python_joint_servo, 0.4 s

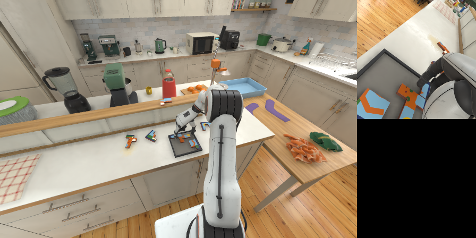R joints 22 40 84 9 90 -155, 614 -97 42, 1 1 -100, -2 100 1, 69, tips 22 5 177, 21 128 178, 9 61 105, -14 58 93, -30 56 84. Torso joints 582. Base. Head -17 41. Camera 23 130 742, 72 -22 -66, -30 -95 0
arm.servo_j([0.384, 0.703, 1.465, 0.159, 1.566, -2.705])
arm.gripper.move(0.069)
arm.move_thumb(0.022, 0.005, 0.177)
arm.move_index(0.021, 0.128, 0.178)
arm.move_middle(0.009, 0.061, 0.105)
arm.move_ring(-0.014, 0.058, 0.093)
arm.move_little(-0.030, 0.056, 0.084)
torso.move(0.582)
base.move(0.000, 0.000, 0.000)
head.move(-0.302, 0.720)

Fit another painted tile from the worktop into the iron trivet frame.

arm.servo_j([0.460, 0.767, 1.289, 0.084, 1.697, -2.703])
arm.gripper.move(0.072)
arm.move_thumb(0.022, 0.003, 0.177)
arm.move_index(0.021, 0.131, 0.178)
arm.move_middle(0.009, 0.062, 0.104)
arm.move_ring(-0.014, 0.057, 0.094)
head.move(-0.303, 0.719)
